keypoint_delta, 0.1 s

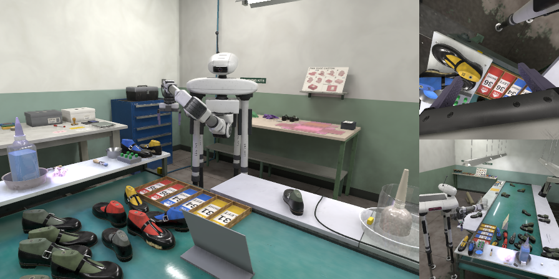R -238 294 1583, 0 100 0, 100 0 2, 110. Base. Camera 1326, 0 24 97, 100 -2 0

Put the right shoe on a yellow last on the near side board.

R500500500 B511480518
